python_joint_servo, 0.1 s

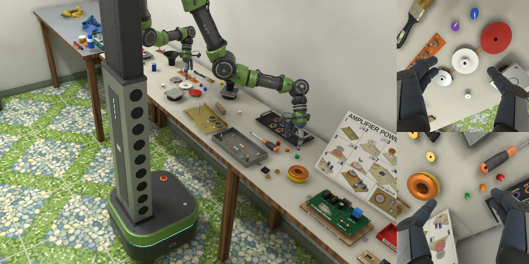R joints 37 19 62 -40 -76 -95, 443 -582 127, 0 1 -100, 42 91 1, 101, tips 0 -59 146, 12 59 147, -12 59 147. L joints 16 -2 87 23 -112 34, 408 266 106, 12 1 -99, -67 -74 -8, 93, tips 0 56 146, 12 -54 147, -12 -54 147. Torso joints 839. Base. Camera -698 -1436 1101, 47 67 -58, 83 -55 4
right.servo_j([0.652, 0.338, 1.084, -0.693, -1.321, -1.655])
right.gripper.move(0.101)
right.move_thumb(0.000, -0.059, 0.146)
right.move_index(0.012, 0.059, 0.147)
right.move_middle(-0.012, 0.059, 0.147)
left.servo_j([0.274, -0.040, 1.514, 0.404, -1.949, 0.589])
left.gripper.move(0.093)
left.move_thumb(0.000, 0.056, 0.146)
left.move_index(0.012, -0.054, 0.147)
left.move_middle(-0.012, -0.054, 0.147)
torso.move(0.839)
base.move(0.000, 0.000, 0.000)

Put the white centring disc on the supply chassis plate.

right.servo_j([0.790, 0.302, 1.110, -0.599, -0.975, -2.102])
right.gripper.move(0.103)
right.move_thumb(0.000, -0.061, 0.145)
right.move_index(0.012, 0.060, 0.147)
right.move_middle(-0.012, 0.060, 0.147)
left.servo_j([0.297, 0.006, 1.370, 0.389, -1.933, 0.599])
left.gripper.move(0.097)
left.move_thumb(0.000, 0.058, 0.146)
left.move_index(0.012, -0.057, 0.146)
left.move_middle(-0.012, -0.057, 0.146)
